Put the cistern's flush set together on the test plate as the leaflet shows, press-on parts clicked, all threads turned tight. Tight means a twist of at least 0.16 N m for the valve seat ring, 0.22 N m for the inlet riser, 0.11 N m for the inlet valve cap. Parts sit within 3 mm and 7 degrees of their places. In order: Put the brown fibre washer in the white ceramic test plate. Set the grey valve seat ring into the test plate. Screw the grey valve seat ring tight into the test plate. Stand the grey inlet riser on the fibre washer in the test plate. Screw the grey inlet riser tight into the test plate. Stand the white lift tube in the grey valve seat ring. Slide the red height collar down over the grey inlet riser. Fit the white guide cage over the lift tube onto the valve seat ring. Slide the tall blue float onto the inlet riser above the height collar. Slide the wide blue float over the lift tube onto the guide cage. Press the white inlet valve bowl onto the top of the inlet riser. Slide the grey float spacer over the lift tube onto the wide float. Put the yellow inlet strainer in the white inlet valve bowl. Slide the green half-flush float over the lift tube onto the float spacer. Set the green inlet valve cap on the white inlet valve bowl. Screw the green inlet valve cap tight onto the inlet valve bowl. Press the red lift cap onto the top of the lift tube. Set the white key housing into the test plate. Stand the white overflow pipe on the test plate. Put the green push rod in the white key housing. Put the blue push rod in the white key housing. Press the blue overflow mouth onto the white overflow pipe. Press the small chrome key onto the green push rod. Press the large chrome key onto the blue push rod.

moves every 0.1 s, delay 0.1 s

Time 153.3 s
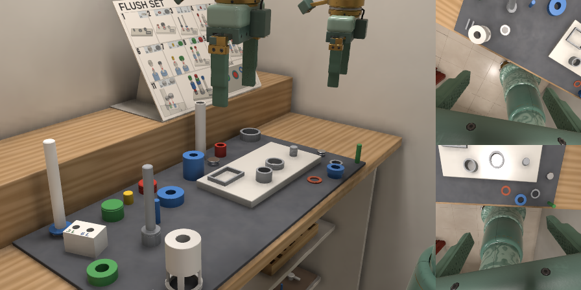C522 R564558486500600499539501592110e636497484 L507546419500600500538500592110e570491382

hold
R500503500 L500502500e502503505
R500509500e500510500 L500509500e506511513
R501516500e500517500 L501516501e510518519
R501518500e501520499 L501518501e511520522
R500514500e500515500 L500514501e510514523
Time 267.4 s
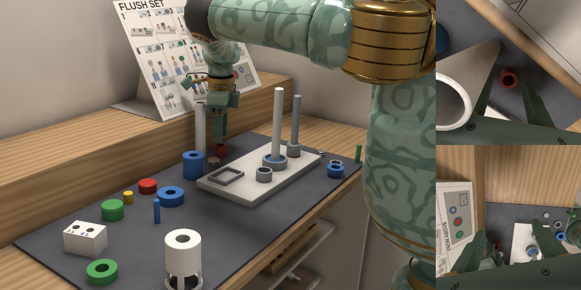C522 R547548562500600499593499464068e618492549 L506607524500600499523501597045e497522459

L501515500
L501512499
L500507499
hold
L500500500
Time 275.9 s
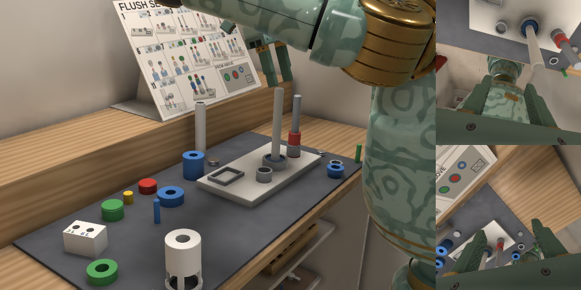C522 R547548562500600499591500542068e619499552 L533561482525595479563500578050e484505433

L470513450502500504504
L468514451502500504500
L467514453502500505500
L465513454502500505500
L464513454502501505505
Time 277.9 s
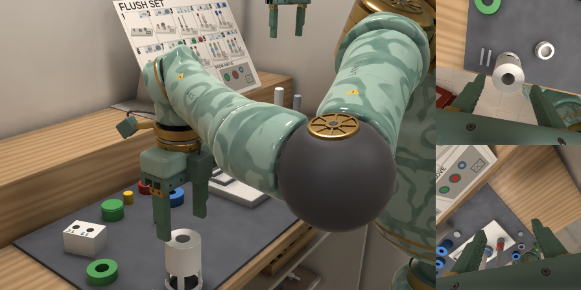C522 R547548562500600499591500542068e618499552 L488590398499600499563501578068e523539335

hold
hold
L500504500
L500508499500500501500
L500512499
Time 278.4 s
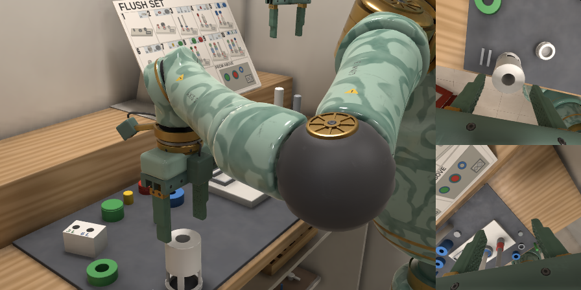C522 R547548562500600499591500542068e618499552 L488592398499600499563502578068e523539335

L500513500
L500511500500499500500e501506501
L500507500
hold
hold
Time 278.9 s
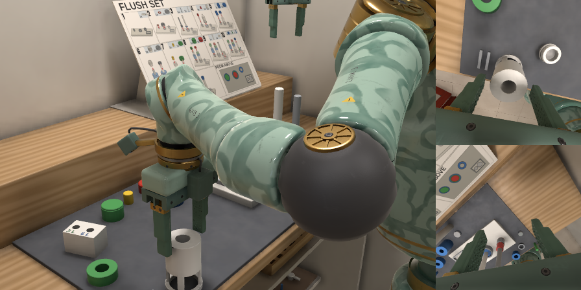C522 R547548562500600499591500542068e618499552 L487597398499600499562502578068e524541335

hold
L500499500500500500460
L500500500500500500460
L500500499500500500460
L500500499500500500490
L500495500500500500490
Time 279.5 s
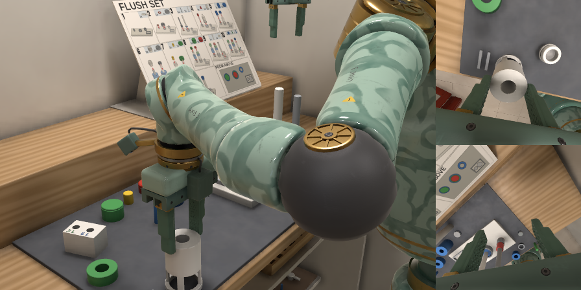C522 R547548562500600499591500542068e618499552 L487597398499600499562502578051e524541335

L501487501500500500490
L498479506e492493501
L493475512e482490506
L489475519e473487510
L488479523
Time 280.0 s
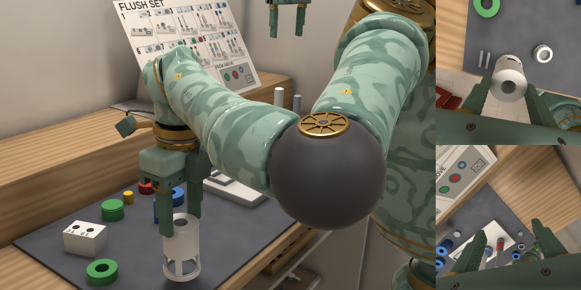C522 R547548562500600499591500542068e618499552 L486589400498600499562502578051e520538336

L493482526
L499482529
L506481535
L511480543
L514480548
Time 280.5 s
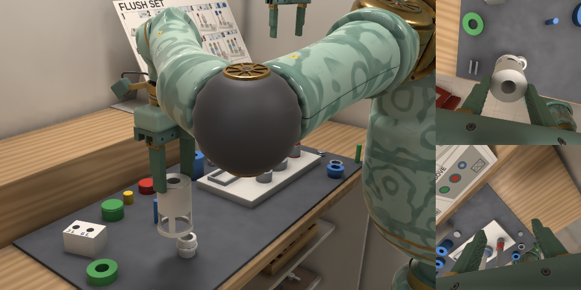C522 R547548562500600499591500542068e618499552 L484579415498600499562502578051e504530345

L517480549
L520479548
Re500501500 L524479547e470477548
L526479545e476474550
L528478544
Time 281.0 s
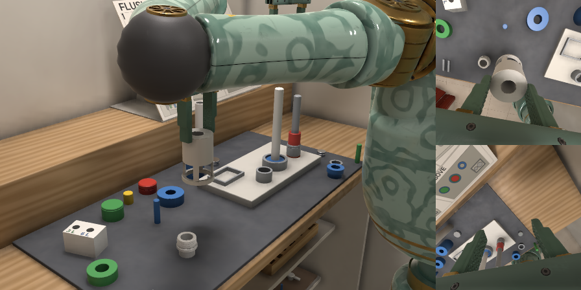C522 R547548562500600499591500542068e618499552 L494569439498600499562502578051e486520368

L530478542
L532477541
L532476540
L532475540
L530475541
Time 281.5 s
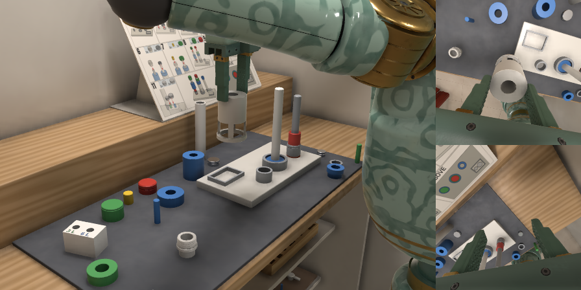C522 R547548562500600499591500542068e618499552 L510558461498600499562502578051e479505396

L528475542
L525475543
L523475545
L521475546
L520476547501501500500
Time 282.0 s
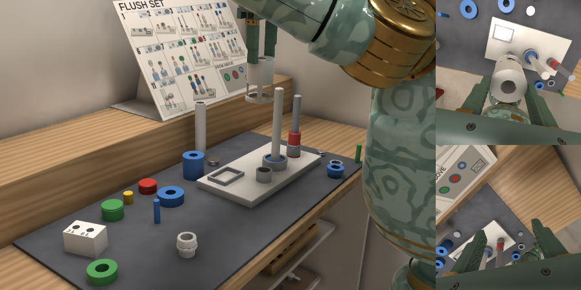C522 R547548562500600499591500542068e618499552 L524546483498600498562502578051e485492422

L516484540
L510494527
L504501514
L500501505
hold
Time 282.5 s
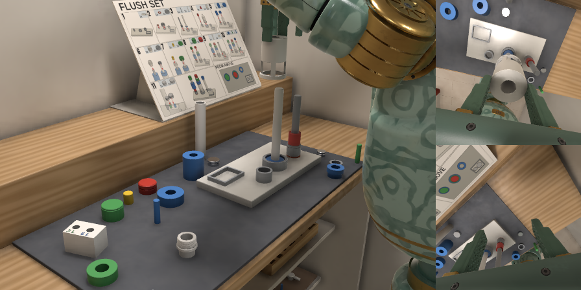C522 R547548562500600499591500542068e618499552 L532540500498600499563502578051e494487438

hold
hold
L504502496
L508505493
L510508491
L509508492
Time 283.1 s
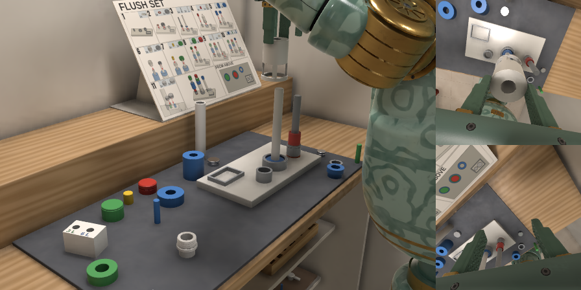C522 R547548562500600499591500542068e618499552 L533541499498600499563502578051e494487438

L505508495
L502507498
L500507500
L500508500
L501514499
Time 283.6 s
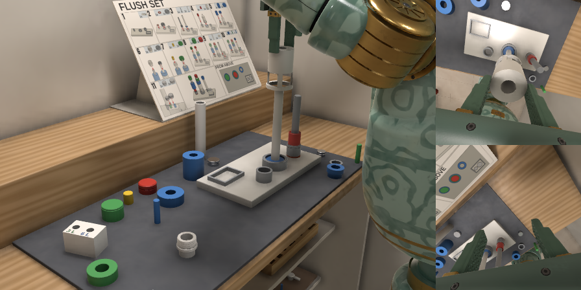C522 R547548562500600499591500542068e618499552 L536545497498600499563502578051e493488438

L501523499e495516506
L500533499e493522507
L500539500e493526508
L500542500e493527507
L500543499e494528507
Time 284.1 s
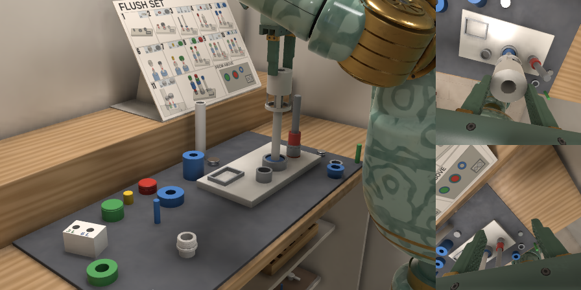C522 R547548562500600499591500542068e618499552 L536559497499600499563502578051e490497441

L501542499e495528506
Re500497499 L500542499e496529506
L500537500e497527505
L500529499
L501519499
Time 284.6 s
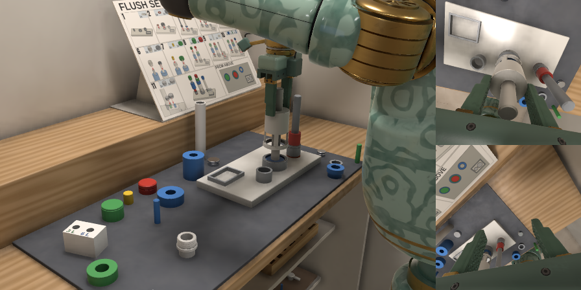C522 R547548562500600499591500542068e618498552 L536581497499600499563501578051e488512444

L501507500
L501502500
L500500499
hold
hold
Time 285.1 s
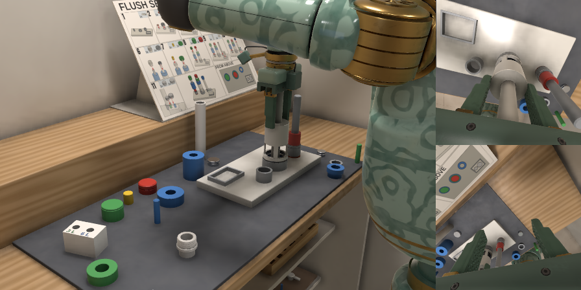C522 R547548562500600499591500542068e618498552 L536586497499600500563501578051e488515445

L501499500500500500513
hold
hold
hold
L500499499
L500495499
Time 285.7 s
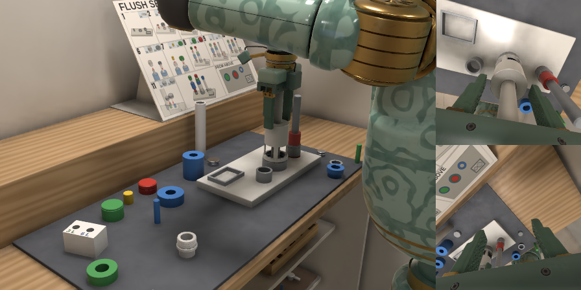C522 R547548562500600499591500542068e618498552 L536586497499600500563501578064e488515445

L500491499
L500492500
hold
hold
hold
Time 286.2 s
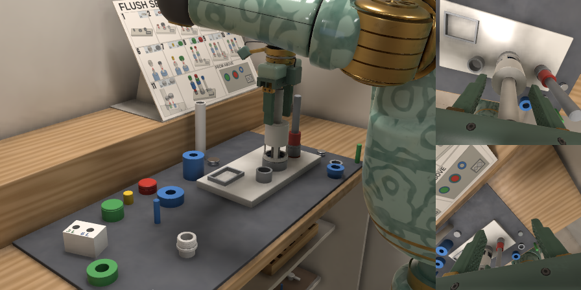C522 R547548562500600499591500542068e618498552 L536583497499600500563501578064e488514444

L501500499500500500464
hold
hold
hold
L500501500
L500506500
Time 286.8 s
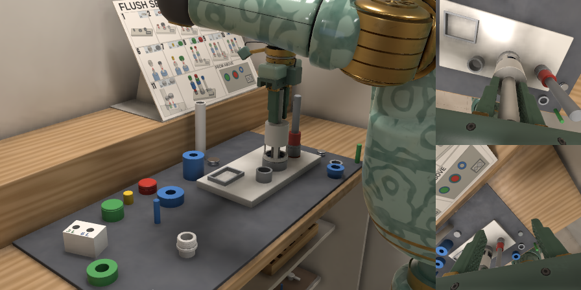C522 R547548562500600499591500542068e618498552 L536583497499600500563501578028e488514444

L500509500
L500509499
L501509499
hold
L500506499
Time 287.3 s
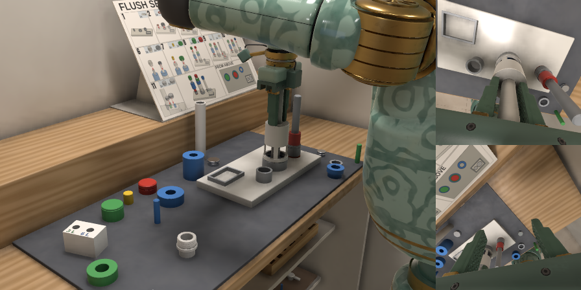C522 R547548562500600499591500542068e618498552 L536585497499600500563501578028e488515445

L501499499
L501497499
hold
L500498499
hold
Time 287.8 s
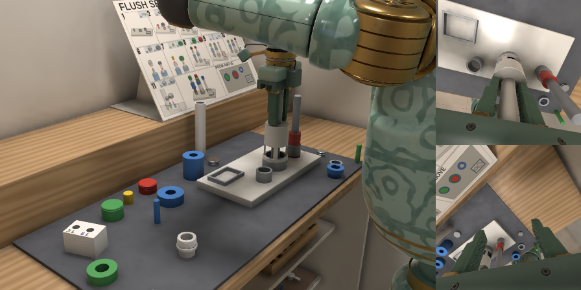C522 R547548562500600499591500542068e618498552 L536585497499600500563501578028e488514445

L500499500
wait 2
L501499500
hold
L500499500
L500499500
hold
L500498500
R501496500500501500500 L500490500
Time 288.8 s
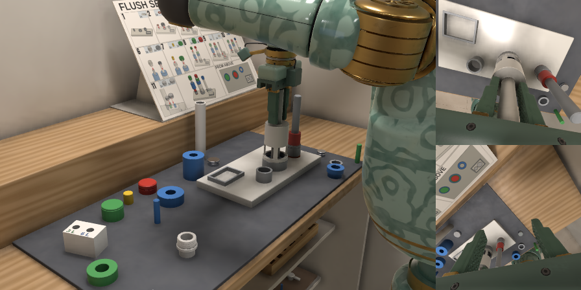C522 R547548562500600499591500542068e618498552 L536584497499600500563501578028e488514445

R501493500500503500500 L500479500
R500493499500509500500 L499464502
R500496499500515500500 L494458505500500500508
R500498499500518500500 L478474514
R500500500500519500500 L463497523500500500509
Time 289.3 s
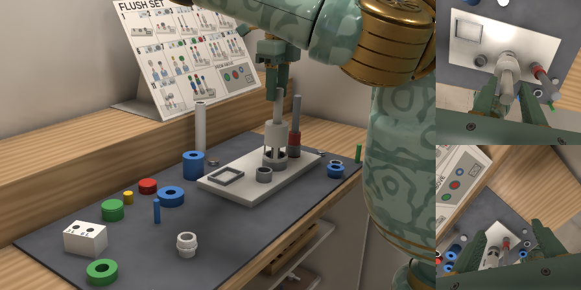C522 R547546562500600499596500527068e618496551 L534570499499600500563501577036e489505443

R499501500500519500500 L455516523e494522499
R500502500500519500500 L453525518500500500507e492528496
R501502499500518500500 L454529507e491528492
R501501499500518500500 L455530498501500501506e490526487
R500501499500518500500 L457531487
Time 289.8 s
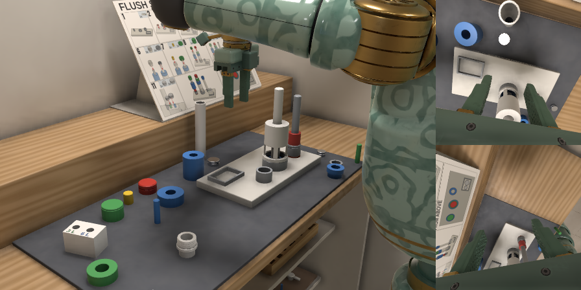C522 R547547562501600499600499494068e618494550 L511579508500600499563501578056e486514441

R500501499500518500500 L458532479500500501506
R500502499500517500500 L461530473
R501502499500514500500 L466528471
R501500500500508500500 L477523477
L487518486
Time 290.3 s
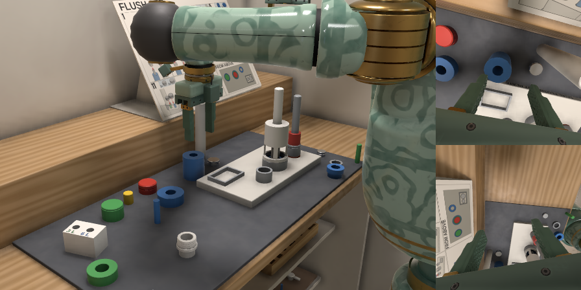C522 R547548562501600499594499465068e618492549 L491594497499600499563501577062e479525427

L495511494
R501500500 L499504498500500500503
hold
hold
L500499500
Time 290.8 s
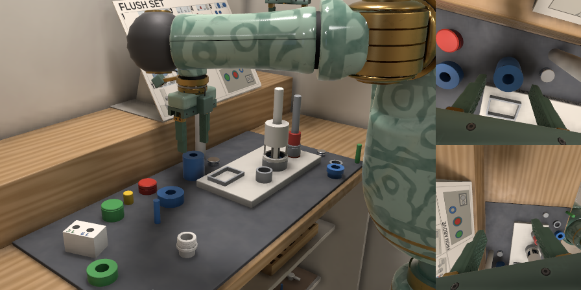C522 R547548562501600499594499465068e618492549 L489598494500600500563501577065e479528424

hold
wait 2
L501508500
L501516500
L501523499
L501524499501500500500
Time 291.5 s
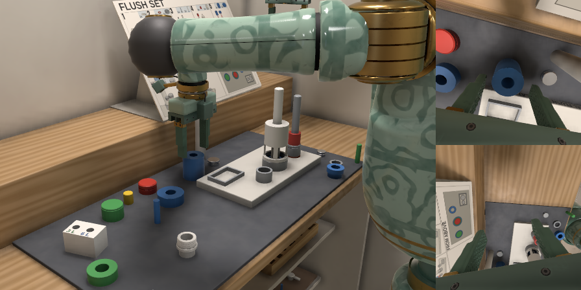C522 R547548562501600499594499465068e618492549 L489603495500600499563501577065e479530424

L501518500
L500509500
hold
hold
hold
L501499500500500501460
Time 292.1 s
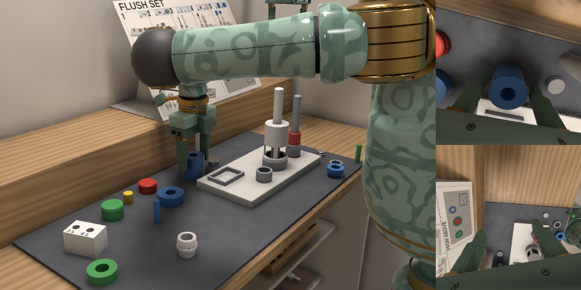C522 R547548562501600499594499465068e618492549 L489609495500600500563500577065e479534425

L501500500500500501460
L501500500500500500460
L500500499500500499490
L501495500500500500490
L502486500500500500490
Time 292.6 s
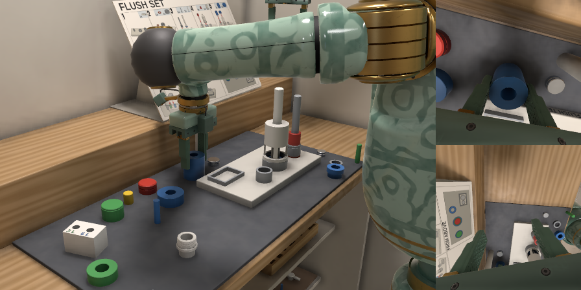C522 R547548562501600499594499465068e618492549 L489609495500600500563500577049e479534425

L506477502
L512472504
L518471507
L523473509
L528473510
